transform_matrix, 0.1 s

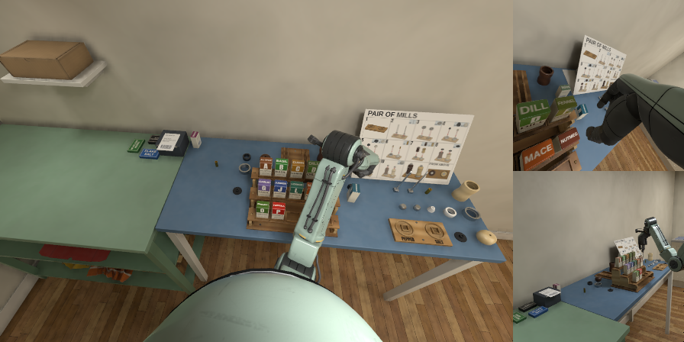R 591 -260 232, 6 -8 -100, 62 -78 10, 31, tips 20 21 148, 19 91 150, 8 53 89, -14 48 79. Base. Head 5 50. Camera 107 6 808, 64 5 -77, 8 -100 0
matrix: 0.786 0.615 0.060 0.591 0.618 -0.782 -0.080 -0.260 -0.002 0.100 -0.995 0.232; gripper: 0.031; thumb: 0.020 0.021 0.148; index: 0.019 0.091 0.150; middle: 0.008 0.053 0.089; ring: -0.014 0.048 0.079
base: 0.000 0.000 0.000
head: 0.080 0.879

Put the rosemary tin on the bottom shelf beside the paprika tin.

matrix: 0.863 0.506 -0.003 0.609 0.501 -0.856 -0.131 -0.284 -0.069 0.111 -0.991 0.224; index: 0.019 0.090 0.150; middle: 0.008 0.053 0.090; ring: -0.014 0.049 0.079
